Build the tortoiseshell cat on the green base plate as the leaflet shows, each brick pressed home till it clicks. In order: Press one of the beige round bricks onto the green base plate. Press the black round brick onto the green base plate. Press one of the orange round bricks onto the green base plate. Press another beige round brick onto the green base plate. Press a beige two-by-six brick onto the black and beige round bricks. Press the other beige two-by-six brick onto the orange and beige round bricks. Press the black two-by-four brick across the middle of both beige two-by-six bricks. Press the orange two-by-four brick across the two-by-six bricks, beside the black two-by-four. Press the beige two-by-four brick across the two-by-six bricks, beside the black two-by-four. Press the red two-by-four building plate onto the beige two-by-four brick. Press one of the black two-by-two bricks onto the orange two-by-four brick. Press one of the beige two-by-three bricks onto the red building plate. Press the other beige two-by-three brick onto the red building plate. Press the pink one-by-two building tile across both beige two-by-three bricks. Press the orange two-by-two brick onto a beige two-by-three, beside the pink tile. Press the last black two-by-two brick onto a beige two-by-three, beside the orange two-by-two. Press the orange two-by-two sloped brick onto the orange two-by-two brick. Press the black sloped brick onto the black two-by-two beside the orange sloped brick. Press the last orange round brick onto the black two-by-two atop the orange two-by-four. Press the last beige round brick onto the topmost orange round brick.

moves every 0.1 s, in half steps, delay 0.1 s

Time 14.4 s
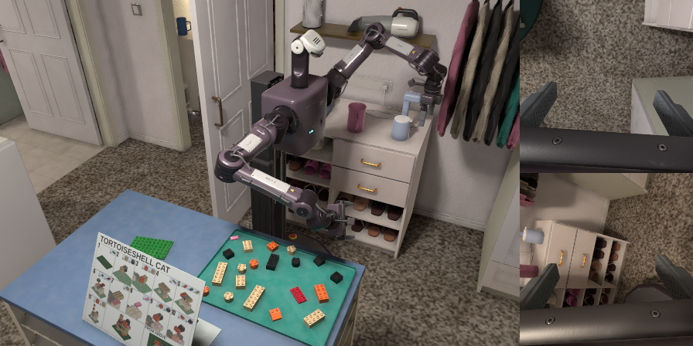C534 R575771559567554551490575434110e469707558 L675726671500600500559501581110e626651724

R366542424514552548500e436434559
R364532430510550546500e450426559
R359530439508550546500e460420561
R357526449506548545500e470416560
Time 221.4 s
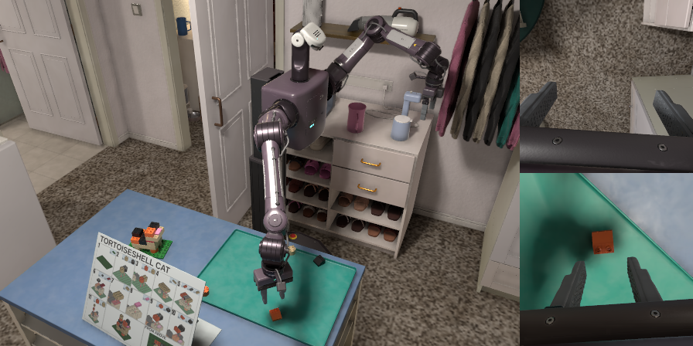C534 R503778478499600500405499468046e504676550 L675718671500600500559500581110e626644724

R505516489
hold
hold
hold
R502512492 L503506497
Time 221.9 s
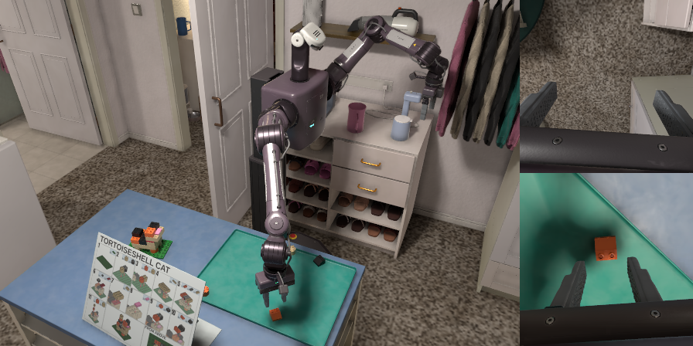C534 R503779478500600499405500468046e504677550 L675718671500600499559501581110e626644724

R502524492e495490509 L501520496e497520526
R502538492e495504509 L501534496e495536526
R502540492e495508509 L501536496e495540526
R503532490e495498509 L504526495e495530526
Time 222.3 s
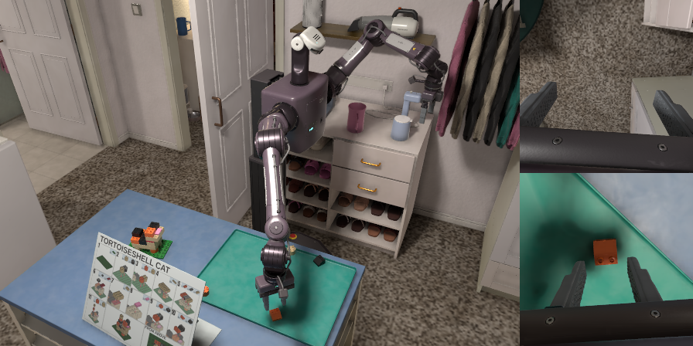C534 R503784478500600499405500468046e504681549 L675724671500600500559501581110e626648724

R502518492 L503514497
hold
hold
L501502496
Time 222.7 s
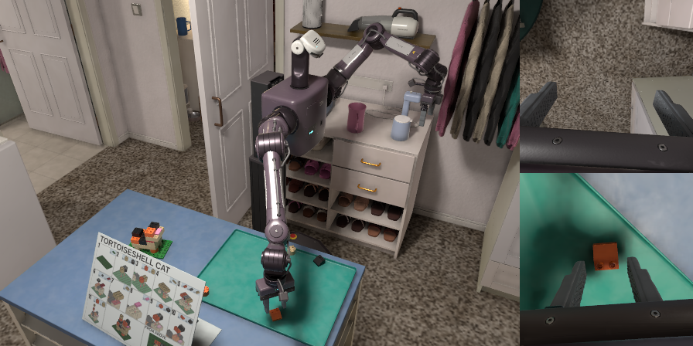C534 R503786478500600499405500468046e504684550 L675726671500600500559500581110e626651724

hold
R503510490
R503518490502500499500
R504528493
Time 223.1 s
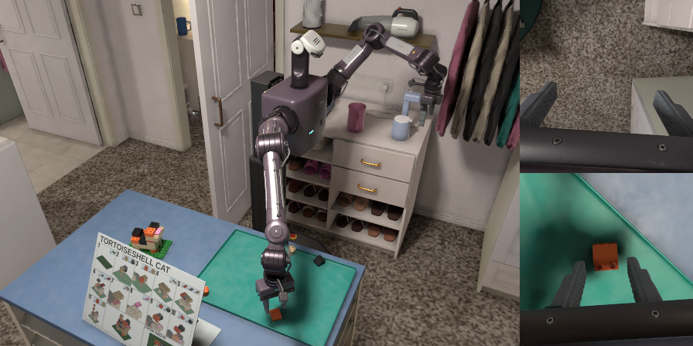C534 R503787478500600500405500468046e504684549 L675726671500600500559501581110e626651724

R504536493
R503538490
R503530490
R503522490
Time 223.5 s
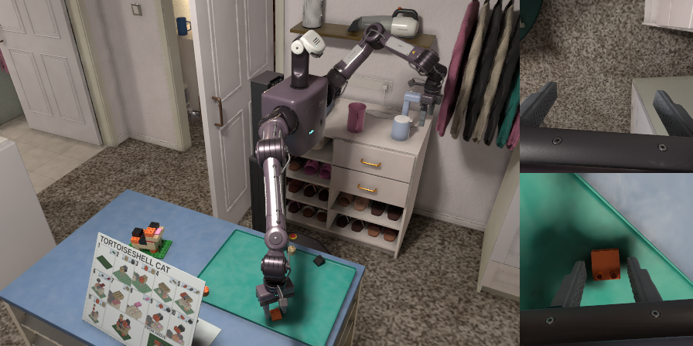C534 R503793478500600500405500468046e504689548 L675726671500600500559500581110e626651724

R502514492
hold
hold
hold
hold
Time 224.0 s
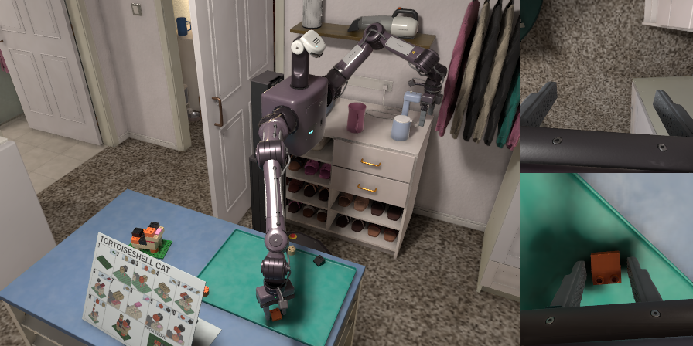C534 R503795478500600500405500468046e504690548 L675726671500600499559501581110e626651724

hold
R505508491
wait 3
R502508492502500501460
R502508492502500501460
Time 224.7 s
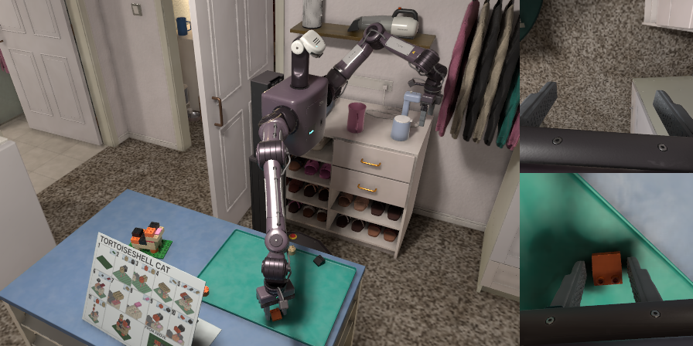C534 R503795478500600500405500468046e504690548 L675726671500600500559500581110e626651724

R503506490500500500460
R503506490
R502508492500500500460
R502508492
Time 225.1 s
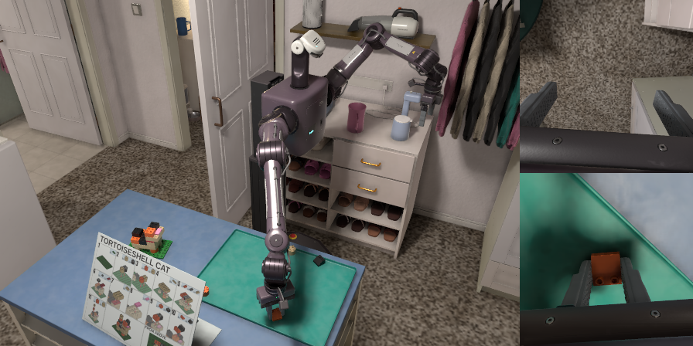C534 R504795478500600500405500468030e505691548 L675726671500600500559500581110e626651724

R495506496502504501500
R484502506502512501500
R471496515500522500500
R460492522500530500500
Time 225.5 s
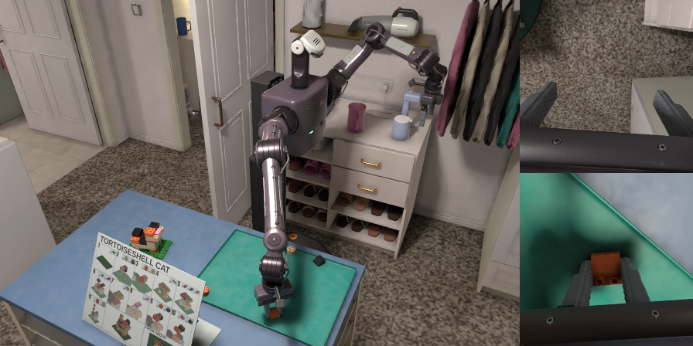C534 R500794481500600500403500477030e501687549 L675726671500600500559500581110e626651724

R455492527502534501500
R456492525502536501500
R458492523502536501500
R460492522501536502500
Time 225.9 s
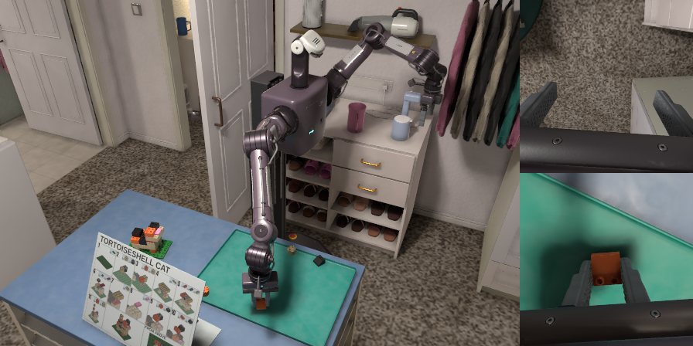C534 R491791487501600501400501501030e495682552 L675726671500600499559501581110e626651724

R462494523501536502500
R462494523500536500500
R463494521500534500500
R463492519502534501500
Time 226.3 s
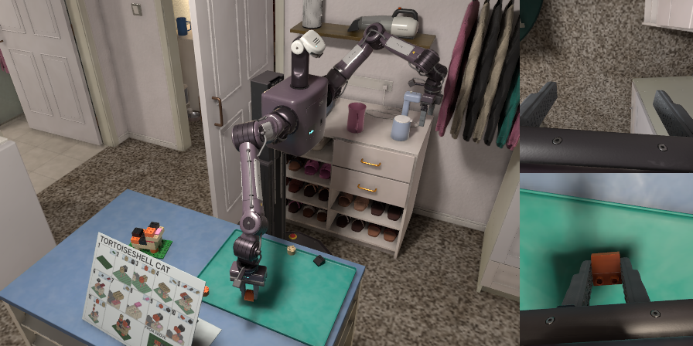C534 R482788494500600500404500529030e486677556 L675726671500600500559501581110e626651724

R465494519502536501500
R467494520502536501500
R467494520500534500500
R466492517499534502500
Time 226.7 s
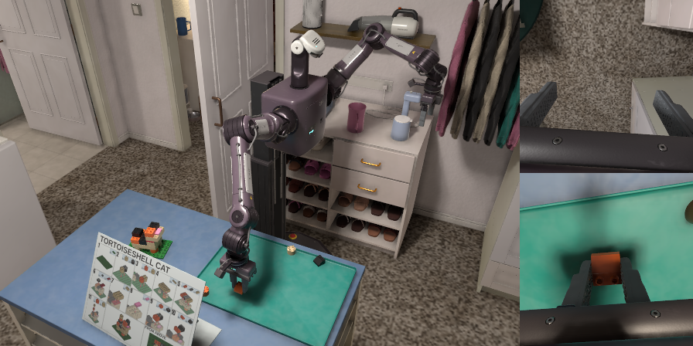C534 R474786500501600501416500554030e479674560 L675726671500600500559501581110e626651723

R466492517501536502500
R466492517502536501500
R468494518502534501500
R468494518502534501500
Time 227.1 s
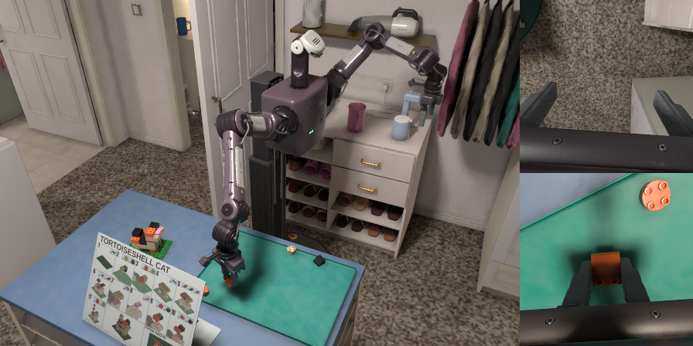C534 R466783505500600501434500575030e474671565 L675726671500600500559501581110e626651723

R466494517500536500500
R466492517499536502500
R467492520501536502500
R468494518502534501500
